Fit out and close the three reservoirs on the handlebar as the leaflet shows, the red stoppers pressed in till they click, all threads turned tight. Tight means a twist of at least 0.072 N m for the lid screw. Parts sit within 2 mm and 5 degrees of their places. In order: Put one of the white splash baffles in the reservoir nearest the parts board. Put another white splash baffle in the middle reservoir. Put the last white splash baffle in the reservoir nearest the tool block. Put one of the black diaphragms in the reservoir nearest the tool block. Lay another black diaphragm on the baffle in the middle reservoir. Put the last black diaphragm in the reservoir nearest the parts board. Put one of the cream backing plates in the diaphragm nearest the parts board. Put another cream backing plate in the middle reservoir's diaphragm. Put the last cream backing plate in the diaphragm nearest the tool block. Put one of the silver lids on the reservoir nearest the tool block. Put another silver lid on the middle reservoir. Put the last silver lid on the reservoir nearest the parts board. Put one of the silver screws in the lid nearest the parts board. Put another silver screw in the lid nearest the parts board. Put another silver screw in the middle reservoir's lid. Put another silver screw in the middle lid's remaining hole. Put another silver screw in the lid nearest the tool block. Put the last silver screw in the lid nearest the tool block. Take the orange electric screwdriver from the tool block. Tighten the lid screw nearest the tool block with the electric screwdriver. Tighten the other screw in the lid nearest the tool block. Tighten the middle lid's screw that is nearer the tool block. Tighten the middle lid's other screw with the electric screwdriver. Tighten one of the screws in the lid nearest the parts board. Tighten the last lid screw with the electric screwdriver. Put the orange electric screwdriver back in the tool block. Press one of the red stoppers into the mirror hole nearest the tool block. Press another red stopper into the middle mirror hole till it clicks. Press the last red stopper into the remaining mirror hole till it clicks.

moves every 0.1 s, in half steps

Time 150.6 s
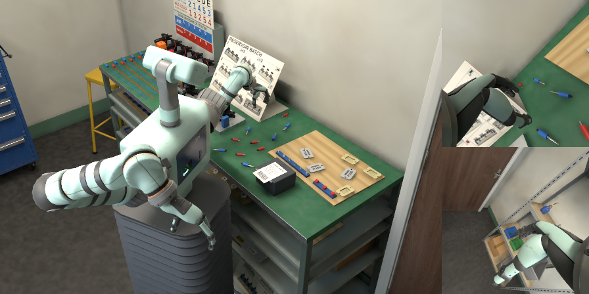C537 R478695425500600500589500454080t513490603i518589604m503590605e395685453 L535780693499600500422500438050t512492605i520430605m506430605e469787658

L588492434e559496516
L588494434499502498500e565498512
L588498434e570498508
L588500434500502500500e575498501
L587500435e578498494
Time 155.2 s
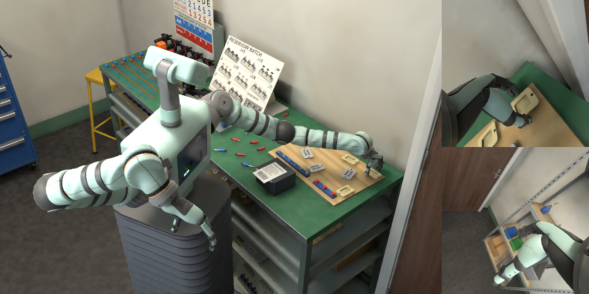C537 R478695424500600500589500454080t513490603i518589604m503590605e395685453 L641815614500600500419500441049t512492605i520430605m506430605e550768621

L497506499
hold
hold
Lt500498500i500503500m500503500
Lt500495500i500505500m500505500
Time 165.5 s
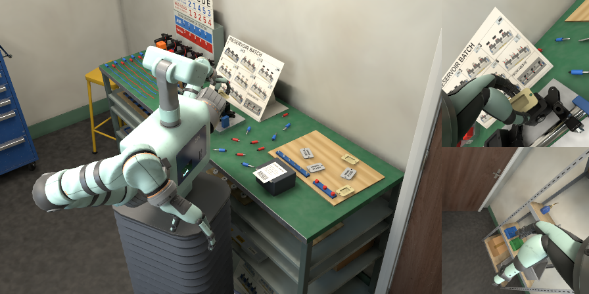C537 R478695425500600500589500454080t513490603i518589604m503590605e395685453 L490786726500600500422500438040t512488605i520435605m506436605e448780657

L502504499497500495500
L500512500492498491500
L500518500485498488500
L500522500484498487500
L500524500489498491500
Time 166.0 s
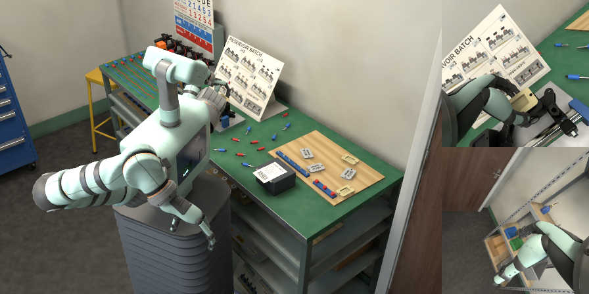C537 R478695425500600500589500454080t513490603i518589604m503590605e395685453 L490791726510599489423501437040t512488605i520435605m506436605e449781656

L500524500495498496500
L502518499
L502512499
L502508499
L502506499t501499499
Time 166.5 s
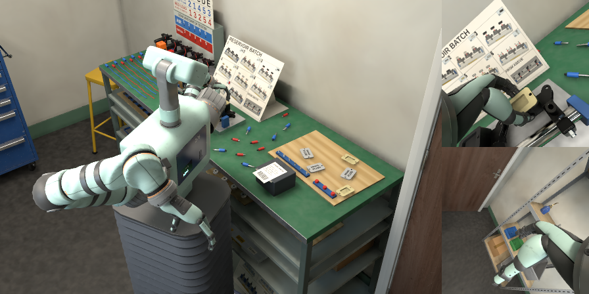C537 R478695425500600500589500454080t513490603i518589604m503590605e395685453 L491796726511599488423501436040t512488605i520435605m506435605e450783655

hold
Lt501498500
Lt500497500
hold
hold
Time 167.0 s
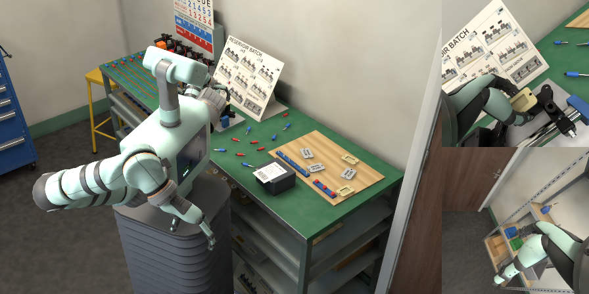C537 R478695425500600500589500454080t513490603i518589604m503590605e395685453 L491796726511599488423501436040t512487605i520435605m506435606e450783655

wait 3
Lt500499500
Lt500499500i500500501m500501500
Lt500501500i500499500m500499500
Lt500502500i500498500m500498500
Lt500503500i500497499m500497500
Lt500504500i500497500m500497500
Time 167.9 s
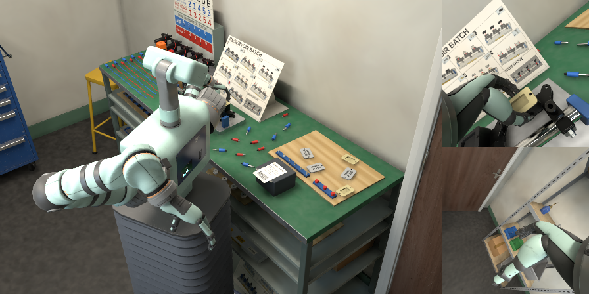C537 R478695425500600500589500454080t513490603i518589604m503590605e395685453 L490796726511599488423501436043t512488605i520433606m506433606e450783655

Li500497500m500496500
Lm500498500
hold
hold
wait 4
L502474499500502500500e498490508
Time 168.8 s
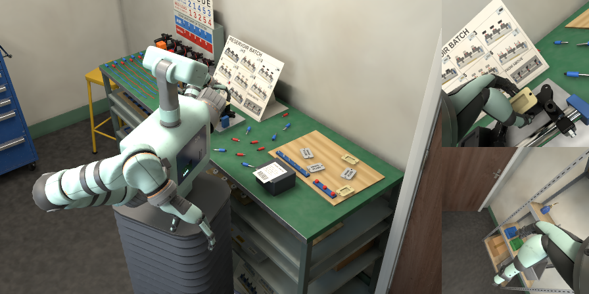C537 R478695425500600500589500454080t513490603i518589604m503590605e395685453 L491796726511599488423501436049t512492605i520430606m506430606e450783655

L506450494501506502500e491478518
L518432481501514502500e478468522
L533420463501522502500e473462525
L547420447501524502500e475460524
L556430436500526500500e480464521
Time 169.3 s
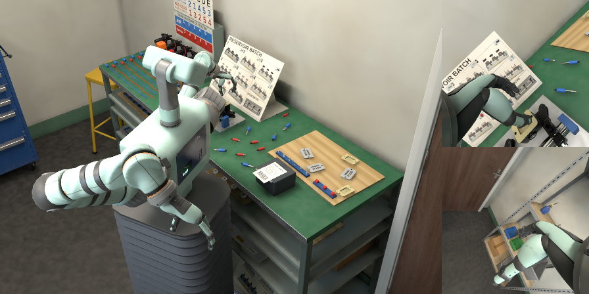C537 R478695425500600500589500454080t513490603i518589604m503590605e395685453 L498776717507599489413500450049t512492605i520430606m506430606e445774660

L563440429500526500500e486468519
L565448425500526500500e494472521
L569454423500526500500e501474523
L570460422500526500500e509474528
L571464419500526500500e517476529
